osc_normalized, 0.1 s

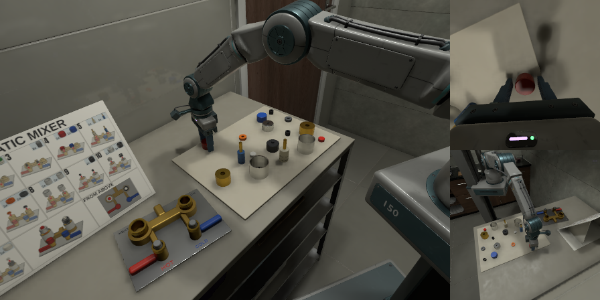R 407 -586 23, 1 0 -100, 15 -99 0, 52. Base. Camera 542 142 571, -21 -76 -62, -94 32 -8

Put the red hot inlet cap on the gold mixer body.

[0.000, 0.000, 0.000, 0.000, 0.000, 0.000, 0.49, 0.000, 0.000, 0.000]
